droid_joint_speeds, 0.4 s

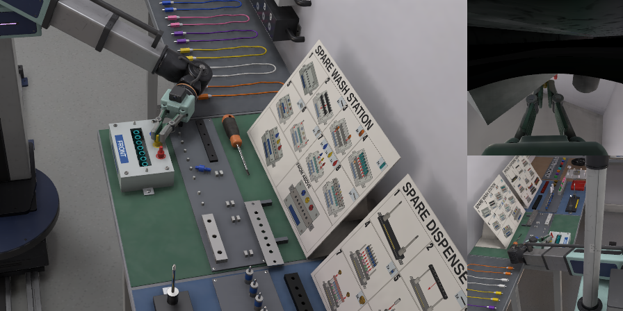R joints -64 68 119 119 -85 -97 -68, 519 458 73, 83 -56 -4, 56 83 0, 8. Torso joints 699. Base. Camera 1760 216 1137, -71 25 -66, 25 96 9

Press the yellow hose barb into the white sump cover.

[0.00, 0.04, -0.006, -0.006, -0.01, 0.00, -0.04, 1.00, 0.000, 0.000, 0.000, 0.000]
